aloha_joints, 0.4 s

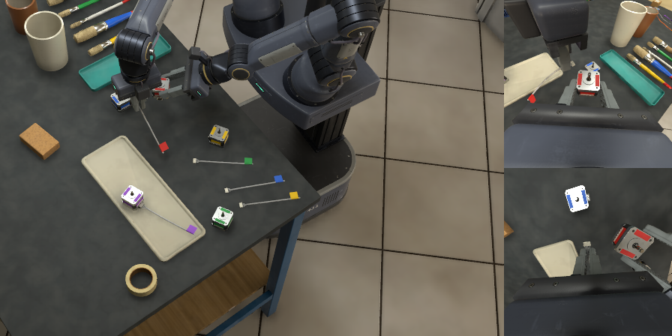R joints -25 61 21 44 146 -91 135, 564 67 970, 0 0 -100, -100 7 0, 5. L joints -12 13 4 127 153 7 1, 481 56 981, 68 -48 -55, -57 -82 1, 42. Torso joints 444. Camera 997 1078 2484, -33 -40 -85, -84 53 7
[-0.202, 0.225, 0.075, 2.216, 2.667, 0.129, 0.016, 0.38, -0.436, 1.064, 0.370, 0.770, 2.543, -1.580, 2.362, 0.05, 0.444]

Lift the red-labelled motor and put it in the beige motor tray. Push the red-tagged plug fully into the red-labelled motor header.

[-0.838, 0.346, -0.466, 2.144, 2.900, 0.147, 0.015, 0.29, -0.428, 1.024, 0.336, 0.810, 2.571, -1.565, 2.589, 0.00, 0.444]
